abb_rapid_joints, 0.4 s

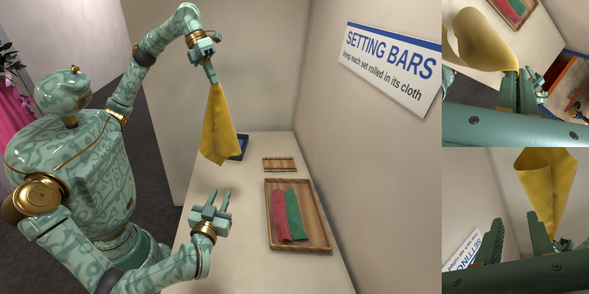R joints 43 20 -2 91 128 -88 -27, 565 -146 287, 27 96 3, -96 27 0, 31. L joints 154 19 -119 59 -67 98 36, 542 108 553, 37 -36 -86, 40 -77 49, 2. Torso joints 326. Base. Camera 616 -607 786, -8 82 -57, 100 5 -5
T_ROB_R: MoveAbsJ [42.9,20.4,-2.4,91.2,128.4,-87.8,-27.2], vmax, fine, tool0;
T_ROB_R: g_MoveTo 30.9;
T_ROB_L: MoveAbsJ [154.2,18.7,-119.4,58.8,-66.8,98.2,35.9], vmax, fine, tool0;
T_ROB_L: g_MoveTo 1.9;
Set_torso [326.2];
Set_base [0.0,0.0,0.0];

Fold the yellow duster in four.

T_ROB_R: MoveAbsJ [42.8,20.4,-2.4,91.2,128.3,-87.8,-27.3], vmax, fine, tool0;
T_ROB_L: MoveAbsJ [153.1,12.5,-120.9,50.0,-74.9,115.9,20.5], vmax, fine, tool0;
T_ROB_L: g_MoveTo 0.0;
Set_torso [327.0];
Set_base [-0.1,0.0,0.0];
